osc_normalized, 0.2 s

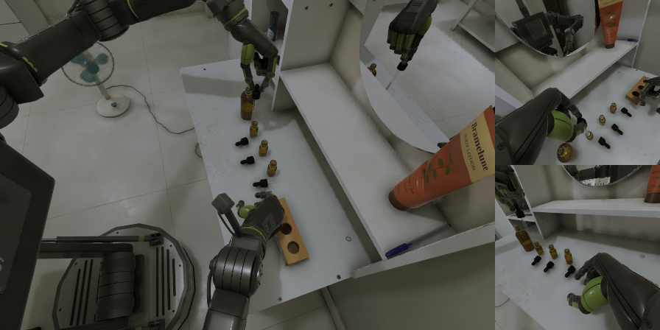R 499 55 55, -19 64 -74, 96 29 0, 17, tips 15 24 124, 15 69 125, 6 43 74, -10 40 66, -22 39 60. L 552 287 192, -10 -34 -94, -97 23 2, 0, tips 15 -36 124, 16 -59 126, 6 -44 73, -10 -41 65, -21 -39 58. Base. Camera 428 -161 594, 13 50 -86, 98 -19 4

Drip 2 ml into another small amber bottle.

[0.000, 0.000, 0.000, 0.000, 0.000, 0.000, 0.64, 0.000, 0.000, 0.000, 0.000, 0.000, 0.000, 0.000, 0.000, 0.000, 0.000, 0.000, 0.000, 0.000, 0.000, 0.000, 0.015, 0.000, -0.023, -0.014, -0.021, 0.000, 1.00, 0.000, 0.000, 0.000, 0.000, 0.000, 0.000, 0.000, 0.000, 0.000, 0.000, 0.000, 0.000, 0.000, 0.000, 0.000, 0.000, 0.000, 0.000]
